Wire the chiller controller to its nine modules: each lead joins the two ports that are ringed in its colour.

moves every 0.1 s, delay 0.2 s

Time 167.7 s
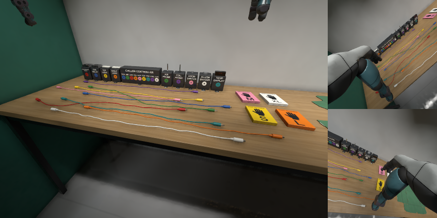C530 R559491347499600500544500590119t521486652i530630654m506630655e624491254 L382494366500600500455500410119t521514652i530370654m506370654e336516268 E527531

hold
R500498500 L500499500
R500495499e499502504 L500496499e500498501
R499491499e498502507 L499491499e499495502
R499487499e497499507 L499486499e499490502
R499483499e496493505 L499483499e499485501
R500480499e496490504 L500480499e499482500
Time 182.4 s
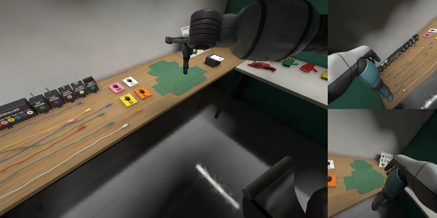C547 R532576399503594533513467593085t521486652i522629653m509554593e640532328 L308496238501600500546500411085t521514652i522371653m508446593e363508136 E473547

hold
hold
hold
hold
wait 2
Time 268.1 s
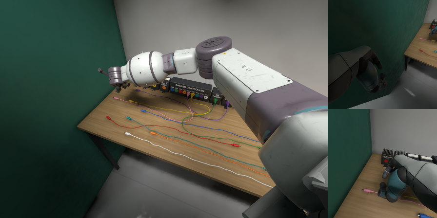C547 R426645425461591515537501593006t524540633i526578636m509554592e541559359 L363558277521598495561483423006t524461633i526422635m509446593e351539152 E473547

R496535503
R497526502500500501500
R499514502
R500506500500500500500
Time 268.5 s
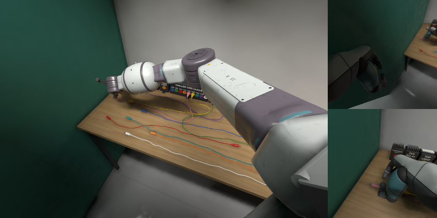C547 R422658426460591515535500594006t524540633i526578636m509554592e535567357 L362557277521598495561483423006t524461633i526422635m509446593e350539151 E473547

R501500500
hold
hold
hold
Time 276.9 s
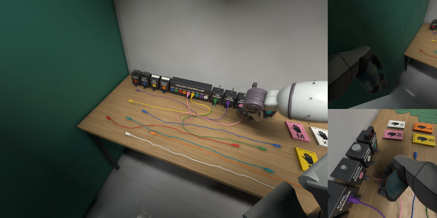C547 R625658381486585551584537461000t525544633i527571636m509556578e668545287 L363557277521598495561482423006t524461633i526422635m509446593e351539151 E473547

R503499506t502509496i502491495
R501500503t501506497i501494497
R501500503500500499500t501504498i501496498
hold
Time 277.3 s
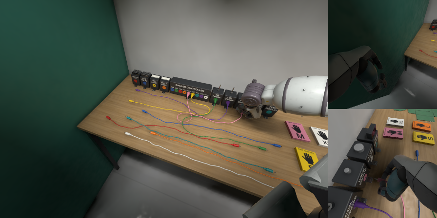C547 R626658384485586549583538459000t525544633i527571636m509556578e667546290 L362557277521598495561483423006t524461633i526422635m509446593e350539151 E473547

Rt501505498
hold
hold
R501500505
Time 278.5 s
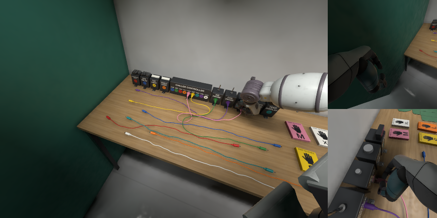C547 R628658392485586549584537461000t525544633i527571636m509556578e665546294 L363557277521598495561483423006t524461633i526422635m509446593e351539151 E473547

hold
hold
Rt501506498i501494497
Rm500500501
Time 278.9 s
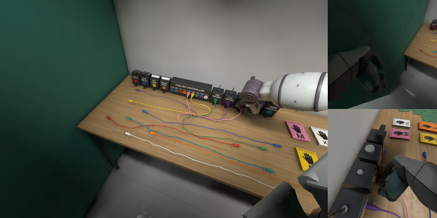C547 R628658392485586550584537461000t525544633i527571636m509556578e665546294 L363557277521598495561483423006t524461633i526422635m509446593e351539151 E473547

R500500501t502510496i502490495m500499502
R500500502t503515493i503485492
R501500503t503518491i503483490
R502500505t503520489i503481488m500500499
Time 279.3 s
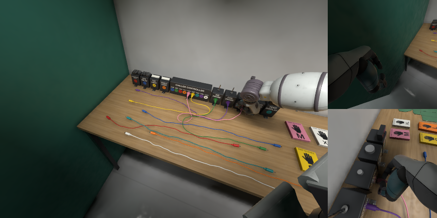C547 R628658392485586549584537461000t525544633i529571636m509555580e665546294 L363557277521598495561483423006t524461633i526422635m509446593e351539151 E473547

R501500505t503522487i502478485
Rt505525485i504476483
Rt505526484i506475483
hold
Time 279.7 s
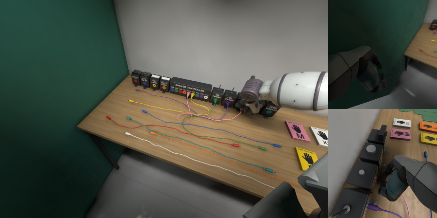C547 R629658393485586550584537461000t525545633i527571635m509555579e664546295 L363557277521598495561483423006t524461633i526422635m509446593e351539151 E473547

R501500501
R502500504
R503500507
R504500510
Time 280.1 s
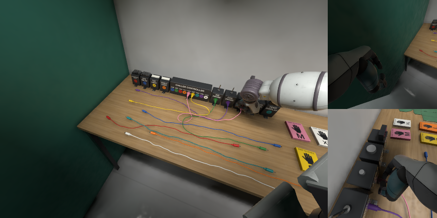C547 R629658394485586549584537461000t524545633i527571636m509555579e664546295 L363557277521598495561483423006t524461633i526422635m509446593e351539151 E473547

R504500511
R504500510
R504499508t505525484m500501500
R504500508
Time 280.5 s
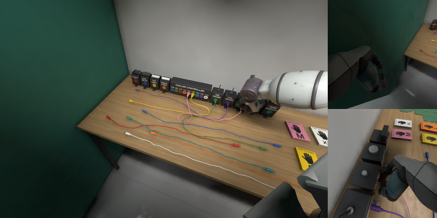C547 R630658396485586549584537461000t524545633i527571636m509555579e664546296 L363557277522598495561483422006t524461633i526422635m509446593e351539152 E473547

R503500508
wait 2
R501501504t503513493i503486492
R500501501t501500500i500499500
R500501500t500499500i500501500
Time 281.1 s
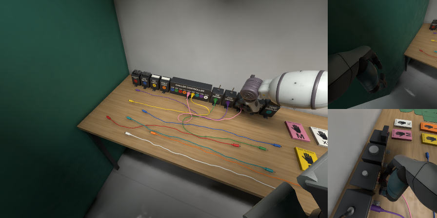C547 R630658396485586549584537461000t522545633i527571636m509556579e664546297 L363557277522598495561483422006t524461633i526422635m509446593e351539152 E473547

R500500500
R500497499t500499500i500501500
R501492496i500501500
R501483490t500495500i499505500m500500501
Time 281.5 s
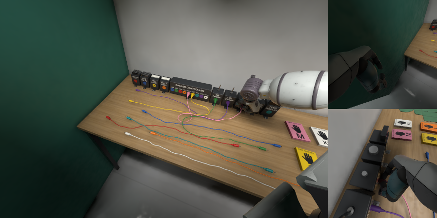C547 R630658395485586550584537461001t523543633i527573636m509556579e664546295 L362557277521598495561483423006t524461633i526422635m509446593e351539151 E473547

R498475483t500496500i499506499m500499506
R489467476t501497500i500504499m500500507e512499474
R479465472500498499500m500500507e510500475
R465471476500495498500i500499500m500500507e505501488
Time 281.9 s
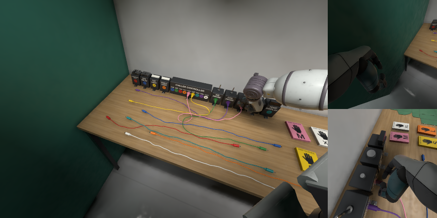C547 R629650390485586550584537461007t523539633i526578636m509555582e668545287 L363557277521598495561483423006t524461633i526422635m509446593e351539151 E473547

R453482483501492498500m500499506
R444492491501489497500m500499505
R442498496501488496500
R442501499501487496500
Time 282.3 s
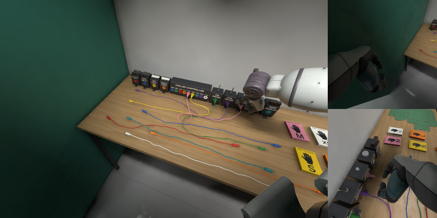C547 R614640382483585550588536468007t524539633i526577635m509555591e668545288 L362558277521598495561483423006t524461633i526422635m509446593e350539152 E473547

R443501500501487497500
R443500501501487497500
R443500502501487497500
R442501502501487497500
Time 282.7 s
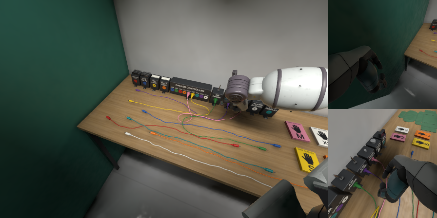C547 R587640381479586547595530488007t524539633i526577635m509555592e660546302 L362558277521598495561483423006t524461633i526422635m509446593e350539151 E473547

R442501502501487497500
R442500502501488497500e467503542
R443500501501488496500
R443499499501487496500
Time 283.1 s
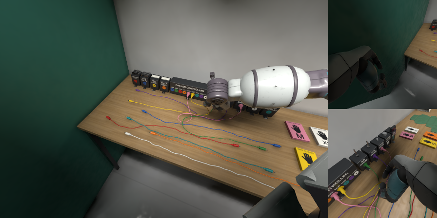C547 R567640381475586545596526503007t524539633i526577635m509555592e648549319 L362558277521598495561483423006t524461633i526422635m509446593e350539151 E473547

R443501497501487496500
R443500496502488497500e459503536
R443500495502488497500
R443500494501487497500
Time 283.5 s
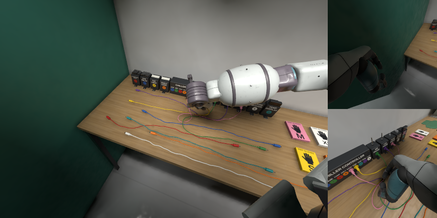C547 R543640381473587541596520521007t524539633i526577635m509555592e632551335 L362558277521598495561483423006t524461633i526422635m509446593e351539151 E473547

R444500494501487497500
R444500494501487497500e453503527
R444500494501487496500e451501526
R443500495501487496500e450501523
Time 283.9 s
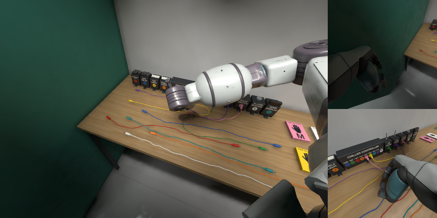C547 R520640378470587538591515538007t524539633i526577635m509555592e613552347 L363557277521598495561483423006t524461633i526422635m509446593e351539151 E473547

R442499496502487497500e450502520
R443500497502487497500e450502517
R444501497501487497500e451501515
R443499498501487497500
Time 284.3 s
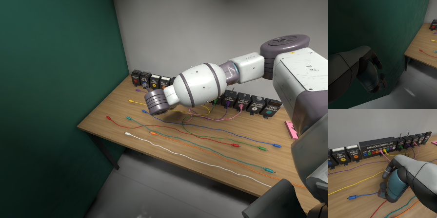C547 R496640376468588534583509555007t524539633i526577635m509555592e592553356 L362557277521598495561483423006t524461633i526422635m509446593e351539151 E473547

R443500498501487497500
R444502498502487497500
R447506498502488497500
R454515500501490497500
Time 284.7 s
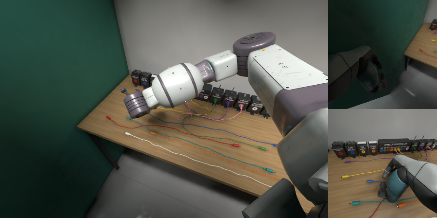C547 R470640375467590529571503570007t524539633i526577635m509555592e572553360 L363557277521598495561483423006t524461633i526422635m509446593e351539151 E473547

R462524502501492498500e464510501
R476533503e474515499
R488538503
R496534504
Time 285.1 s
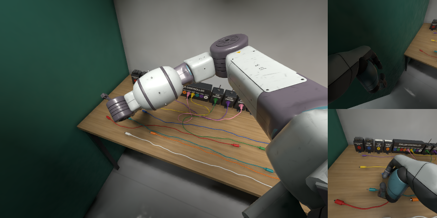C547 R454649375467591526563500578007t524539633i526577635m509555592e556557361 L363557277521598495561483423006t524461633i526422635m509446593e351539151 E473547

R498525503
R499512502
R500505500500499500500
hold
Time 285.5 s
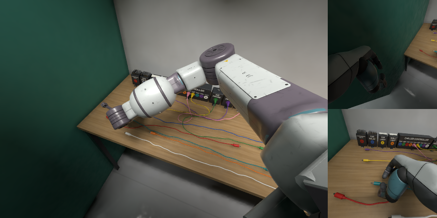C547 R452659377467591526563500578007t524539633i526577635m509555592e553563359 L363557277521598495561483423006t524461633i526422635m509446593e350539151 E473547

hold
R497505504500493500500
R494510508500486500500
R494513509500485500500
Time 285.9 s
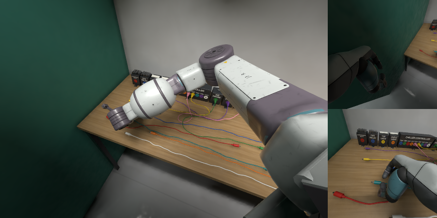C547 R452660377467591526562500579007t524539633i526577635m509555592e553563360 L363557277521598495561483423006t524461633i526422635m509446593e351539151 E473547

R496513507500489501500
R498513504500494501500
R500511502
R500507500
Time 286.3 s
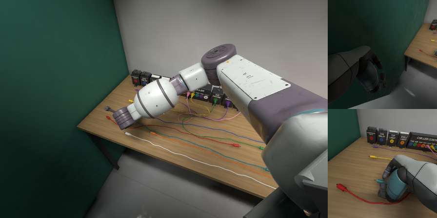C547 R450665380463591519546500589007t524539633i526577635m509555592e556564360 L363557277521598495561483423006t524461633i526422635m509446593e351539151 E473547

hold
Rt500500501
hold
Rt500501501i500499500
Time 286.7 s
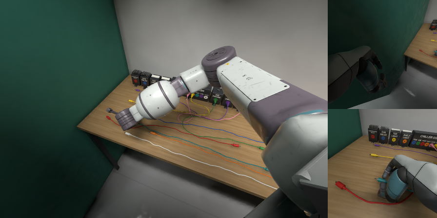C547 R450667380462591519546500589006t524539633i526577635m509555592e556565360 L362557277521598495561483423006t524461633i526422635m509446593e350539151 E473547

Rt500504500i501495500
hold
Ri501495500
Rt500498500i499500500
Rt500502499i500497498m500500499
Rt500506497i501494496m500499496
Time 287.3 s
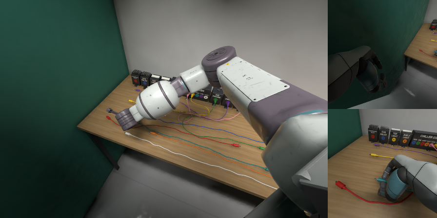C547 R450667380462591519546501589001t525542633i527573635m509555592e556565360 L363557277521598495561483423006t524461633i526422635m509446593e351539151 E473547

Rt501510496i502491495
Ri502492497m500500496
Rt501509497i502492497m500500496
Rm500500496
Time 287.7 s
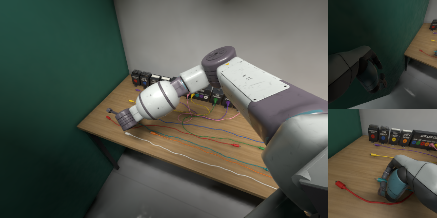C547 R450667380462591519546501589000t525543631i527571634m509554589e556565359 L363557277521598495561483423006t524461633i526422635m509446593e351539151 E473547

Rt501510497i501491496m500500496
Rm500500496
hold
R500500501m500500496
